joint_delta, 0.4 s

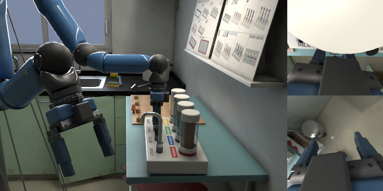R joints 42 -5 126 -1 -93 1, 377 -486 201, 34 -32 -88, -68 -73 0, 94. L joints -24 31 63 0 -93 15, 574 -8 98, 2 -1 -100, -16 -99 1, 42. Torso joints 824. Base. Camera 455 -972 486, 6 96 -28, 100 -6 2

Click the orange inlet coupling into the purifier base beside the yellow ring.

L500501505500494500500 B500500500
